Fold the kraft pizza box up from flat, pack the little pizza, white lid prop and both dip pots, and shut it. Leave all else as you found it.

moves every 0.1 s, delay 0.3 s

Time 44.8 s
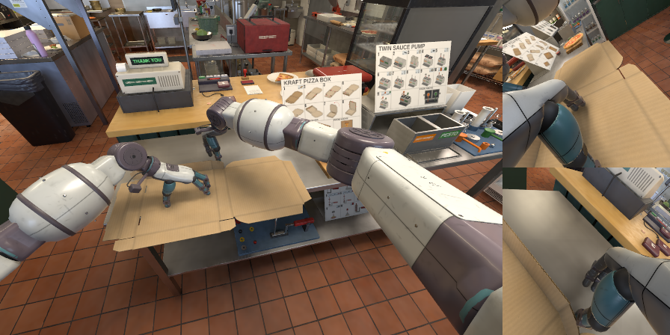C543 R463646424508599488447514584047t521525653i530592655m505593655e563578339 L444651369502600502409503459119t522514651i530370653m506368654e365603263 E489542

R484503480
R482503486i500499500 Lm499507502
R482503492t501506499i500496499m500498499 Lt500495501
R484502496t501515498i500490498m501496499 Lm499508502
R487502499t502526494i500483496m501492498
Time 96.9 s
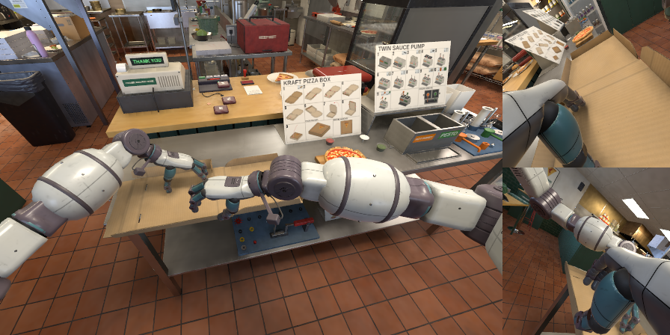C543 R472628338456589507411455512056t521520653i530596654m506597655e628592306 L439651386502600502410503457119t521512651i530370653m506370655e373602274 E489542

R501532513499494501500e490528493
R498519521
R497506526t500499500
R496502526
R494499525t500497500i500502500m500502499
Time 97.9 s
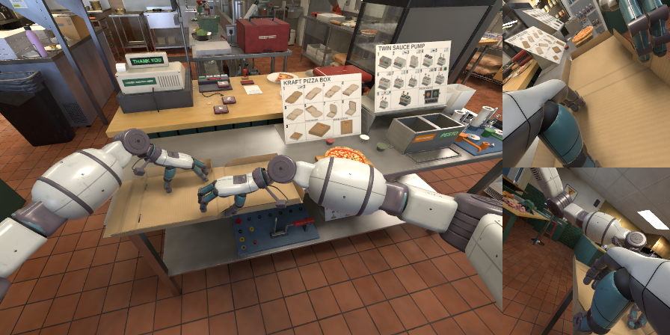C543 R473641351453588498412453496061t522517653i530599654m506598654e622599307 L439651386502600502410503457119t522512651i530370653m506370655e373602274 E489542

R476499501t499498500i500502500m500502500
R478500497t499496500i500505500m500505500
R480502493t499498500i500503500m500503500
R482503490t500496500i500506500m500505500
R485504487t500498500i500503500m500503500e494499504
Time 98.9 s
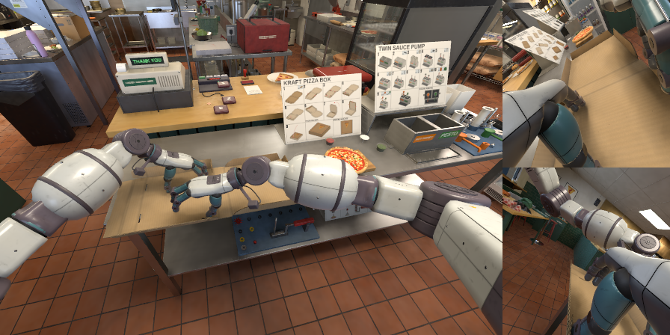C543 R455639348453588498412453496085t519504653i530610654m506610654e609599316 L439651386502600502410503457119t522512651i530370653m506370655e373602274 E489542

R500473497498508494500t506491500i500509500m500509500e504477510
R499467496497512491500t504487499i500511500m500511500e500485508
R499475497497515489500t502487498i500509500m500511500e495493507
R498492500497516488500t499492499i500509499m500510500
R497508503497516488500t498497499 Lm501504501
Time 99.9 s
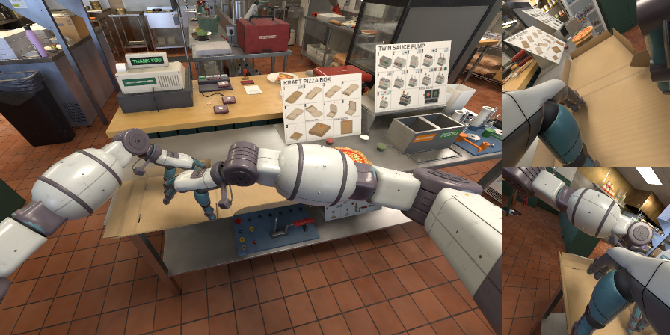C543 R455631344478597503407478531119t522485651i530629653m505630654e605594321 L439651386502600502410502457119t522512651i530370653m506370654e373602274 E489542

R491521503498514489500 Lm501504502
R493525505498510492500
R495525509499505495500
R495517515499502497500e490500503 Lt502496501
R495508520499501498500
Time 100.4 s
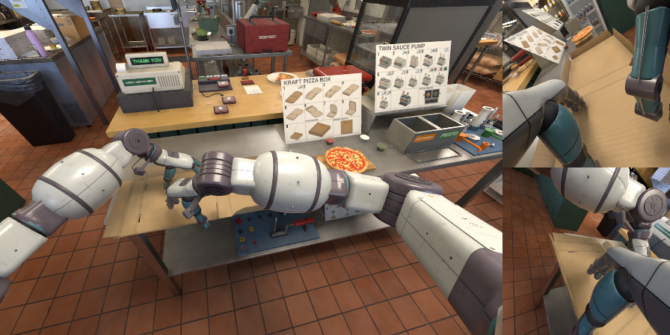C543 R452641345497600501416497555119t522486651i530630654m505630654e591599324 L439651386502600502410502457119t522512651i530370653m506370654e373602274 E489542

R495503521499500498500 Lm501505503
R495506518498499497500
R496511514497500496500
R497517510496500495500t498503501
R497519507496500495500t498504501
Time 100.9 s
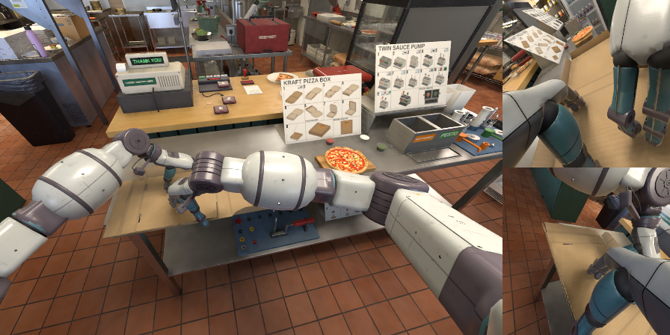C543 R450646352502600499418503557119t523484651i530630654m505630654e585600326 L439651386502600502410502457119t522511651i530370653m506370654e373602274 E489542

R497516506497499495500
R499517504t498506502m500503501
Rm500505502 Lt503496501
R501516503t498505501 Lm502505501
Rt499503500m499507502 Lt504497501
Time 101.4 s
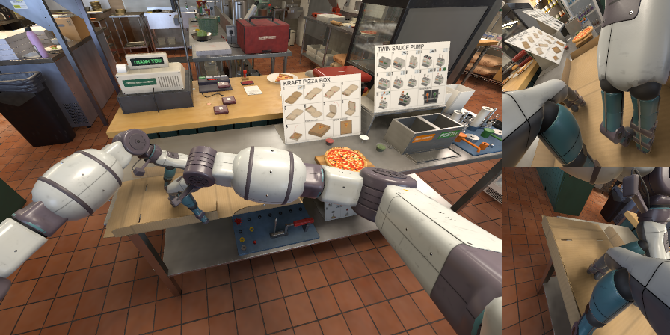C543 R448649355508600495418510557119t522483650i530630654m506627653e579599329 L439651387502600503410503457119t521511651i530370653m505370655e372602274 E489542

Rt499502500
Rt499501500m499508501 L499516500t505496501
R500516504496500496500t498499500m499509501 L499507500
Rm499510501 L499496500t503490504i500505501m502504501
Rt498501500 L499486501t499487503i500508501m501506500
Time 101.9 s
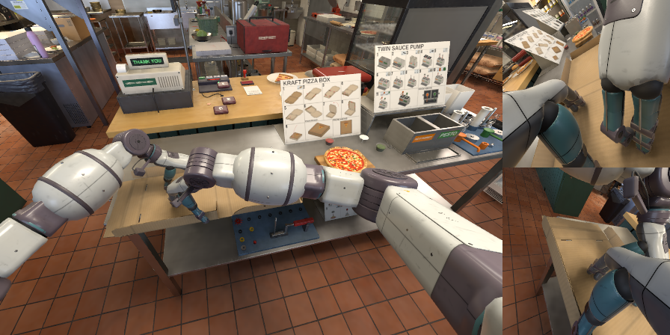C543 R448649355507600496418508557119t521482649i530630654m506627654e579599329 L439651387502600503410503457119t521512651i530370653m505370654e372602274 E489542

Rm499513500 L498477503t497487501i500510501m500507499e495485506
Rm498515499 L496473506499496501500t498490499i500510500m499508499e494483505
Rm498516499 L493473509498491501500t499493499i500510500m500510500
Rt498501501m498516499 L487474513498487501500t500493500i500510500m500510500
Rm498514499 L482478516498486501500t500491500i500510500m500511500
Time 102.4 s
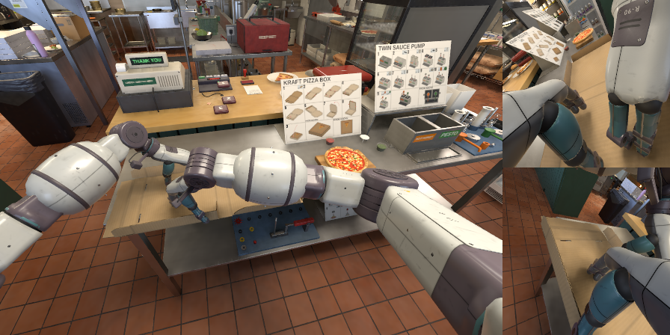C543 R448649355507600497418507557119t521479648i530630654m507625655e580599328 L439644385500600501410500457097t522496654i530380655m506377654e371599275 E489542

Rm498513499 L476483519498485501500t500490500i500511500m500511500
Rt499501500 L473488522498485501500t500498500i500511500m500511500
Rm498513499 L471493523498485501500t500498500i500505500m500510500
L470496523498486501500t500498500i500504500m500505500
Rt500502500m498512498 L469498523498486501500m500504500
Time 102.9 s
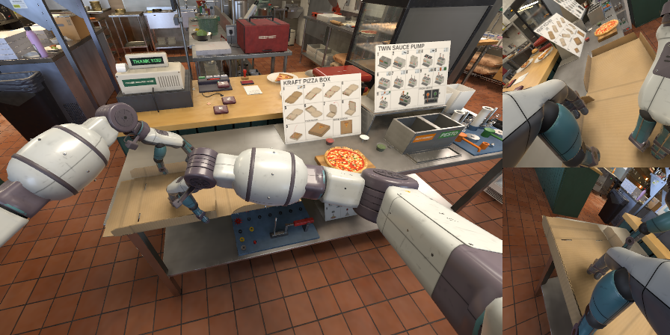C543 R448649355507600497418507557119t520480649i530630654m506630655e580599328 L431631392498600497422497437068t522484653i530397655m506394654e369592277 E489542

Rt500501500m499510499 L469500523498486501500t500496500i500504500
Rm499508499 L469502523499486502500t501484498i500512499m500507499
Rt500500501m499507500 L469503523499486502500t499500500i500501500m500501500
Rm499506500 L469504523499486502500t499504500i500496500m500499500e502490508
Rm499505500 L468505522498486502500t499508501
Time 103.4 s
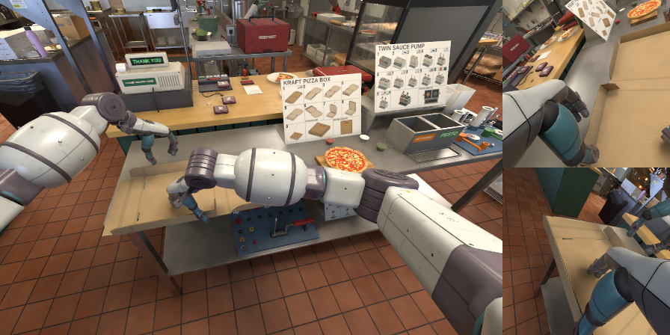C543 R448649355506600497418507557119t520480648i530630654m505635654e580599328 L416628402498600493440493420057t522481653i530404655m506402654e369588280 E489542

Rt500501500m499504500 L468508521498486502500
L468508521499486501500
R501515501m500503501 L469512520499486501500
L469515519499486502500
Rm500502501 L472521515499486502500
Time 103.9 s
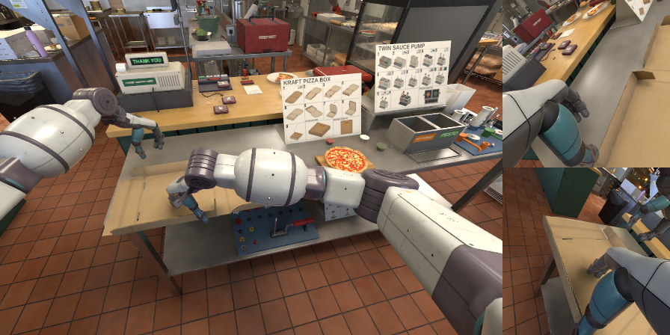C543 R448649355506600497418507557119t521480649i530630654m505634654e580600327 L401629412498599489462489408059t521481653i530402654m506403654e371583285 E489542

Rm500501501 L475526511499486502500
Rm500500501 L483530506499490502500
L491531502
Rt499502500m500499502 L496529499
Rm500498502 L499525498
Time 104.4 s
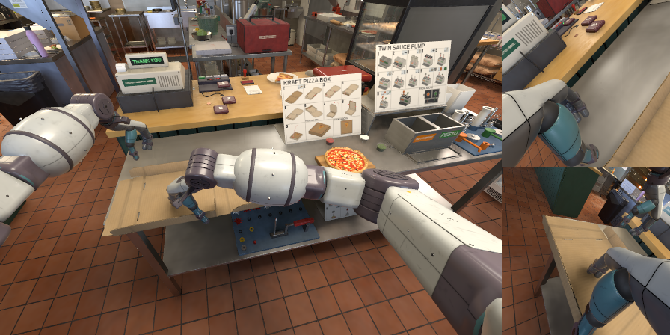C543 R448649355506600497418507557119t521480648i530630654m506634654e580599327 L387637419499599486485486402059t521481653i530402654m506403654e375582289 E489542

Rt499501500 L499516499
Rt499501501m499497502
L499503502
Rt499502500m500496503
Rt501503502
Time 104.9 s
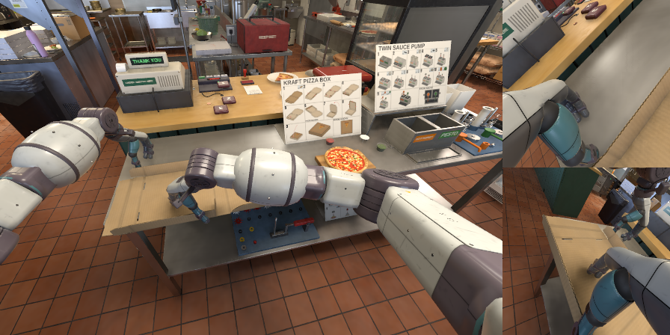C543 R448649355506600497418507557119t521479647i530630654m506633654e580599327 L386647418498599486487486402059t521481653i530402654m506403654e377587287 E489542

Rt501504503m500496503
Rt501505503
Rt501507502m500495502 L499504503
Rt501508503 L498505503
Rm500494502
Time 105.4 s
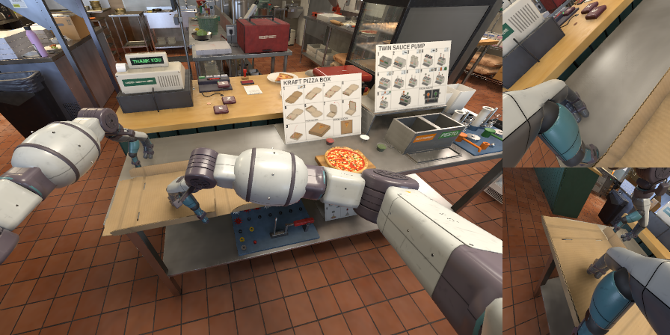C543 R448649355506600497418507557119t521481650i530630654m506633654e580600327 L386647418498599486487486402059t521481653i530402654m506403654e377587287 E489542

Rt500505502m500493502 L499503502
hold
hold
Rt499504501m500493503
hold
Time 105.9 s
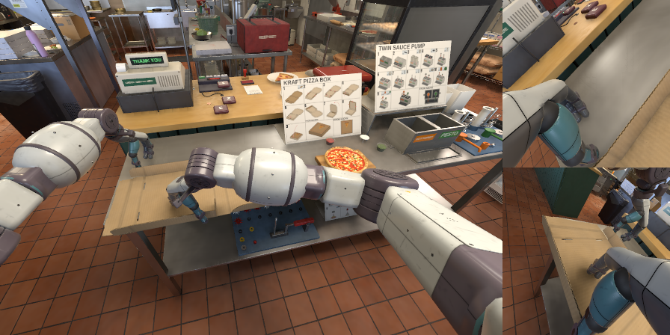C543 R448649355506600497418507557119t522486652i530630654m506632654e580599327 L386648418498599486487486402059t521481653i530402654m506403654e377587288 E489542

Rm500492503
Rt499502501
L499502499t500498500i500502500m500502500
Rt499501500m500491503 L498502490t501495500i500501500m500501500e487500488
Rt499499500 L498502480500499500500t501490499i500505500m500502500
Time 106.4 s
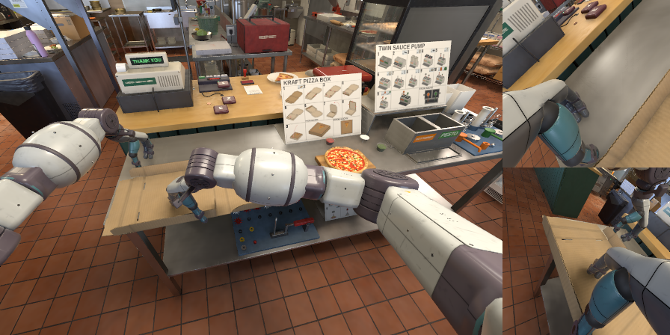C543 R448649355506600497418506557119t522488652i530630654m506632654e580599327 L386648418498599486487486402059t521481653i530402654m506403654e377587288 E489542

L498502474t500497500i500503500m500502500
Rt499499499 L502502474i500501500m500501500
Rt499500500m500491502 L508502477t500495500i500504500m500503500
L515502481t501488498i500508499m500504499
L520502486t502482496i500513498m500507499
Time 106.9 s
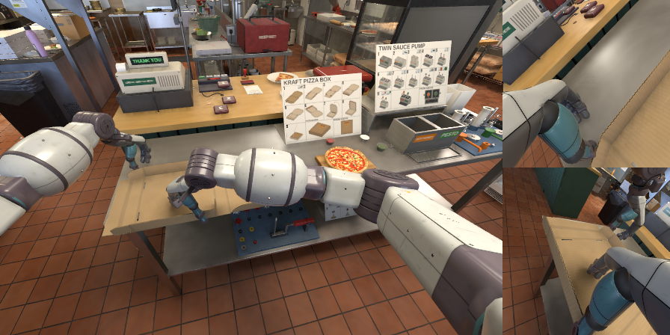C543 R448649355506600498418506557119t521487652i530630654m505631654e580600327 L386648410497599487488486402047t521473653i530406655m506405654e371588281 E489542

L522502492t502489497i500509498m500506499
Rm501491503 L522502497t501511502i500497501m500502501
L520501502t501512503i500496502m500499501
L515501504m500501501
Rm501490503 L511501504t501495500i500502500m500501500
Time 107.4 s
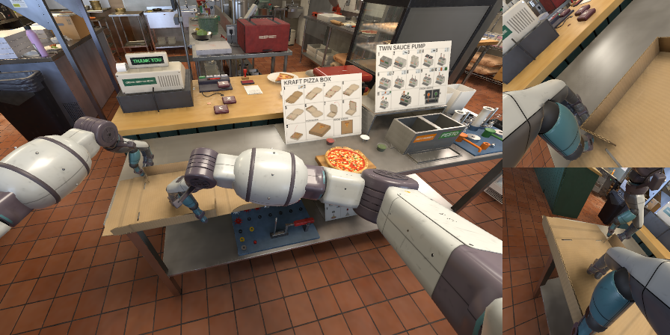C543 R448649355506600497418506557119t521487652i530630654m505631654e580600327 L394648401498599487488486402024t521459650i529418653m506412653e365591273 E489542

L507501504t502482497i500509498m500504499
L505502504t502479495i500511497m500505498
L504502504t502474491i500516495m500508497
L505501504t501487495i500512496m500504498
Rm500490503 L505500504t500493497i500512496m500503499
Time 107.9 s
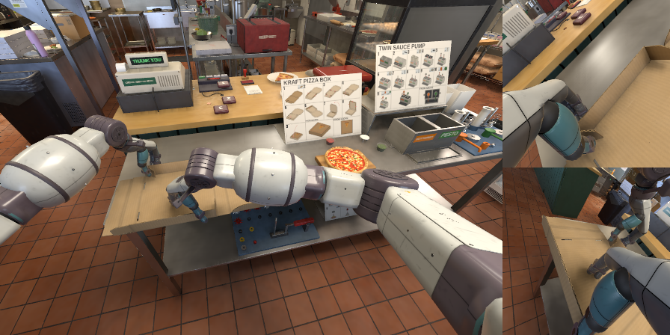C543 R448649355506600498418506557119t521486652i530630654m506631654e580600327 L401647402498599486488486402025t522461652i529417654m506414654e367592274 E489542

L505500504t501491497i500513496m500502500
L504500505t501488495i500514495
Lt502483494i500518494m500507499e501496503
L503500504t502482494i500518494m500507499
Lt501488496i500513496m500504499
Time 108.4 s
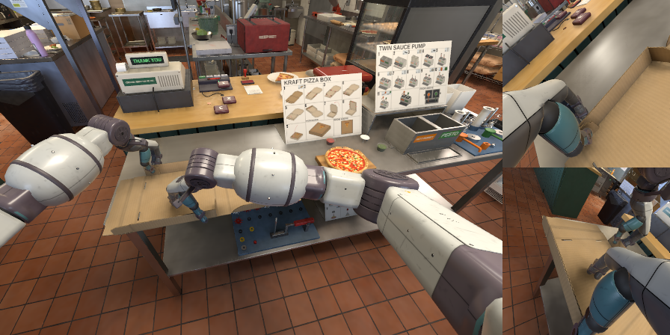C543 R448649355506600498418506557119t521486652i530630654m505630654e580600327 L402648403498599486488486402008t522450649i529424652m506421651e368592276 E489542

Rm502491503 Lt500497498i500504498m500497500
Lt500501499i500500499m500494501
Lt500501499i500500499m500494501
Rm502492502 Lt500501500i500500499
Rt499501500 Lm500499500
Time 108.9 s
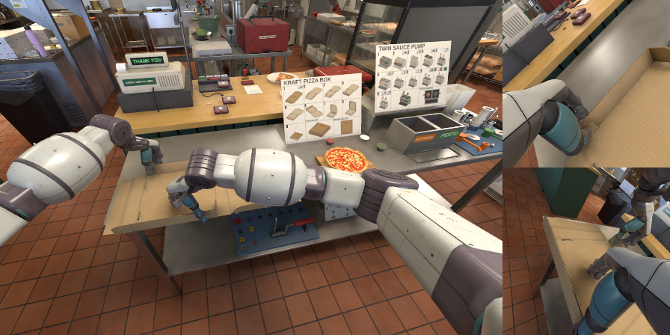C543 R448649356506600498418506557119t522486652i530630654m505630655e580600327 L402648404498599486488486402006t522450649i529423653m506425650e369592277 E489542

L500499501t501500500i500499500
L499491501t501502500i500498500m500499500
L499481501
L499470501t500508501i500495501m500496501
Rm501493503 L500468501t499515503i501493501m500495502
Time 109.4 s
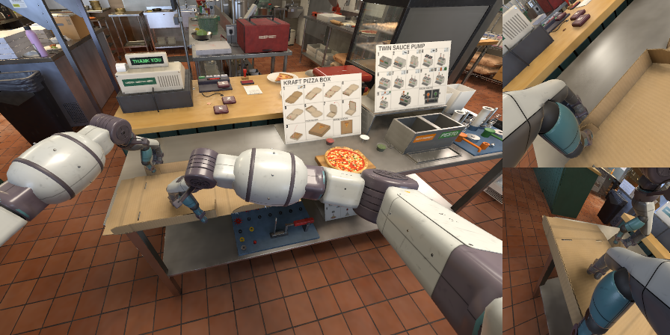C543 R448649356506600498418506557119t522487652i530630654m506630654e580600327 L403647404498599486488486402011t522452649i529421652m506421651e369591277 E489542

Rt499500500 L500478501t499515503m500494502
L500494501t499510503i501496501m500496502
Rt499501500 Lt500505502i500500501m500497501
Li500500501
Rt499502500 Lt500502500
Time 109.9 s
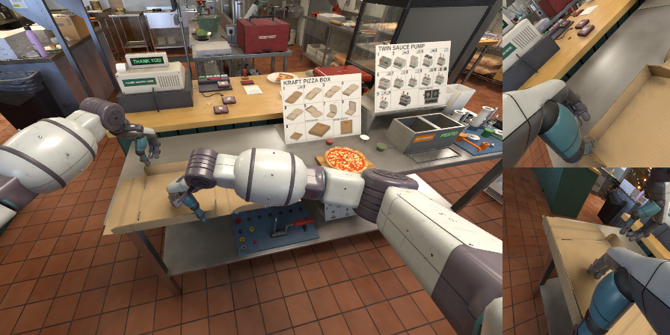C543 R448649356506600498418506557119t522486652i530630654m506630654e580600327 L403634404498599487488486402034t522468652i530412654m506414653e367587278 E489542

Lt500501500
hold
Rt499501500 L499501502
Rt500502501m501493502
hold
hold
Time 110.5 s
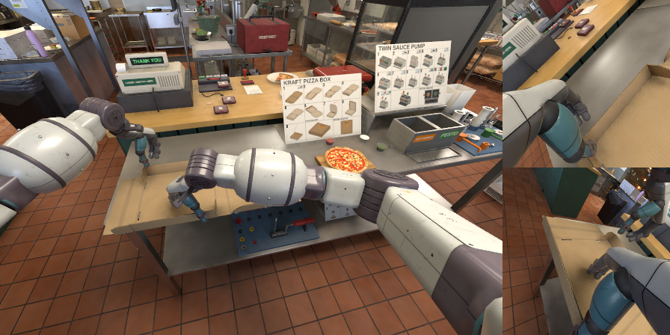C543 R448649356506600498418506557119t521488652i530630654m506630655e580600327 L403634404498599486488486402040t521472653i530412655m506412654e367587278 E489542

Rt500503500
hold
Rt499503500
Rt499502500
Rt499502500
hold
Rt499502501
hold
Rm501494503
hold
Rt500502500
Rt500501500
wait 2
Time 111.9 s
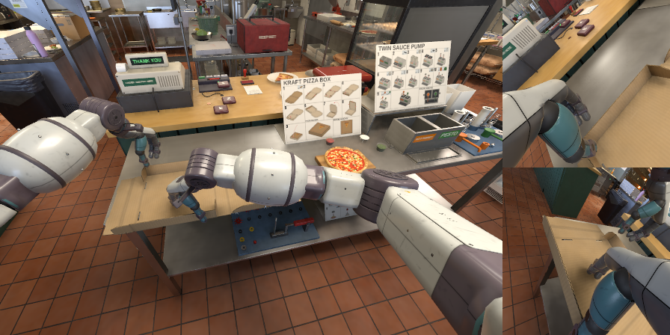C543 R448649356506600498418506557119t522491652i530630654m506631654e580600327 L403634404498599486488486402040t521472653i530412655m506412654e367587278 E489542

hold
hold
hold
hold
Rm502493502
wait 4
Rt499502500
hold
hold
Rm501493502 L501491485501503498500t500501500i500499500m500498500
L503481468503507497500t500505500i500495500m500495500e473497469
Rm501494503 L503480452507513495500t500508500i500492500m500492500e463499451
L505488444510520492500e462503440
Rm501494503 L505494440511523490500e464504433
